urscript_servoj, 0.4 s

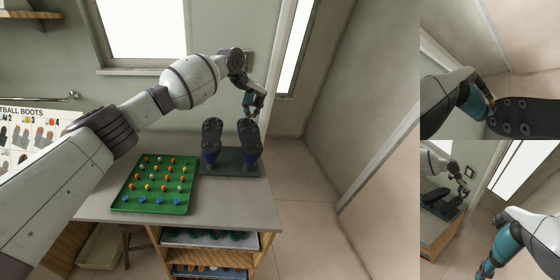R joints 105 82 -17 124 -84 110 -142, 469 -433 469, 0 0 -100, 100 0 0, 119, tips 21 -14 152, 30 130 154, 6 130 155. L joints 114 11 -67 65 81 -69 -13, 901 -144 184, 1 -1 -100, -48 88 -1, 1, tips 22 -42 153, 25 -72 155, 9 -56 79. Torso joints 369. Base. Head 3 36. Camera 243 5 514, 81 4 -59, 5 -100 0
servoj([1.8334, 1.4334, -0.2974, 2.1636, -1.4747, 1.9125, -2.4719]) # right
rq_move(0) # right
set_thumb([0.021, -0.014, 0.152]) # right
set_index([0.030, 0.130, 0.154]) # right
set_middle([0.006, 0.130, 0.155]) # right
servoj([1.9813, 0.1956, -1.1622, 1.1262, 1.4068, -1.1993, -0.2205]) # left
rq_move(252) # left
set_thumb([0.022, -0.042, 0.153]) # left
set_index([0.025, -0.072, 0.155]) # left
set_middle([0.009, -0.056, 0.079]) # left
set_torso([0.369])
set_base([0.000, 0.000, 0.0000])
set_head([0.0528, 0.6278])

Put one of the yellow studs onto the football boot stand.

servoj([1.9682, 0.1934, -1.1640, 1.1232, 1.3988, -1.1887, -0.2253]) # left
rq_move(255) # left
set_thumb([0.026, -0.057, 0.149]) # left
set_index([0.027, -0.057, 0.149]) # left
set_middle([0.009, -0.055, 0.079]) # left
set_base([0.000, 0.000, -0.0001])
